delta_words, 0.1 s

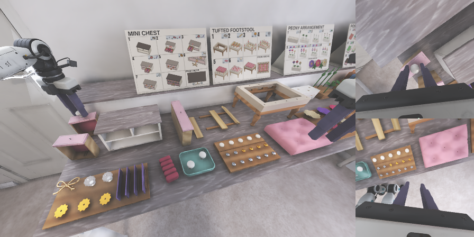R 441 278 231, 0 100 1, 99 0 -15, 38. L -452 349 423, 0 100 1, 98 0 -21, 39. Base. Head 0 42. Camera 491, 0 67 74, 100 0 0

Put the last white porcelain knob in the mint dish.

R close 1 L up 1 cw 27 B500500500
